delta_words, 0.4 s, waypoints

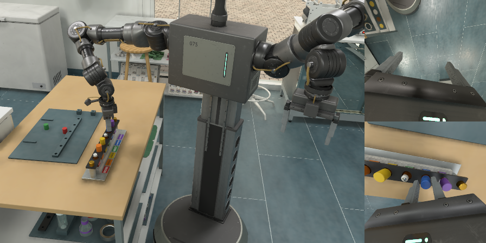R -314 884 1368, 0 100 0, -30 0 95, 31. L 368 510 790, 0 100 0, 89 0 -46, 110. Base. Camera 990, 2 52 85, 100 -4 0

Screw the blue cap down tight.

R right 1 ccw 39 close 17 L right 0 B500500500
